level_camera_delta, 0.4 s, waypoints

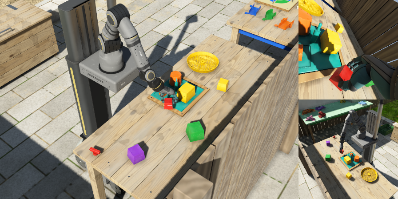R 81 1249 1292, 0 100 0, 100 0 -3, 37, tips 13 15 104, 18 64 105, 4 65 105. Base. Camera 1335, -1 69 72, 100 2 0

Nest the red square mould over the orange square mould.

R487487582500441500485t501511498i500493499m500496499 B500500500
